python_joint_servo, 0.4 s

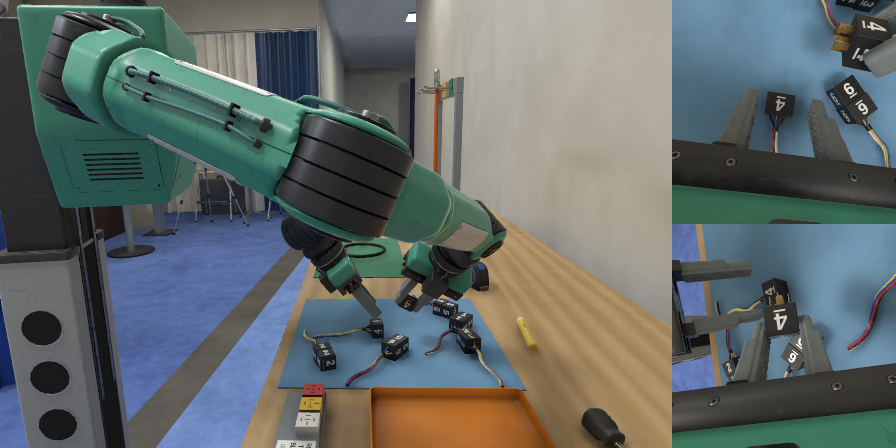R joints 67 43 -92 89 -64 64 -42, 535 -138 97, -33 57 -76, 87 -13 -47, 27. L joints 76 3 -119 106 31 -82 -61, 478 -72 65, 60 -2 -80, -4 -100 0, 46. Torso joints 698. Base. Camera 293 -905 415, 14 97 -21, 99 -15 -2
right.servo_j([1.170, 0.744, -1.604, 1.546, -1.116, 1.122, -0.726])
right.gripper.move(0.027)
left.servo_j([1.322, 0.052, -2.078, 1.849, 0.543, -1.439, -1.063])
left.gripper.move(0.046)
torso.move(0.698)
base.move(0.000, 0.000, 0.000)

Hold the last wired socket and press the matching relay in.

right.servo_j([1.157, 0.626, -1.592, 1.339, -0.964, 1.435, -0.919])
right.gripper.move(0.000)
left.servo_j([1.321, 0.052, -2.079, 1.847, 0.542, -1.438, -1.063])
